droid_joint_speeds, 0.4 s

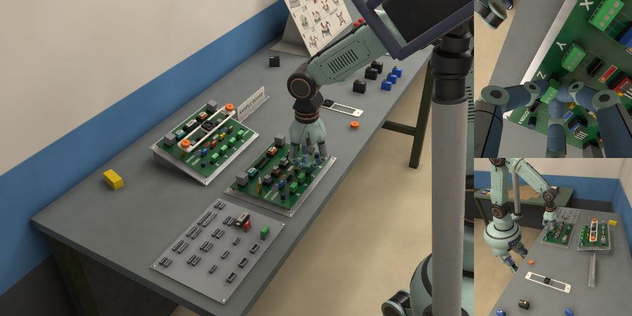R joints -16 3 117 -7 50 3, 360 94 40, -1 -4 -100, 95 31 -2, 6, tips 0 -14 146, 5 8 143, -5 8 142. Torso joints 154. Base. Camera -335 869 820, 64 -50 -59, -64 -76 -6

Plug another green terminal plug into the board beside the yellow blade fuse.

[0.00, 0.06, 0.03, -0.01, -0.08, 0.01, 0.74, 0.000, 0.018, -0.023, -0.018, -0.010, -0.030, 0.018, -0.010, -0.030, -0.001, 0.000, 0.000, 0.000]
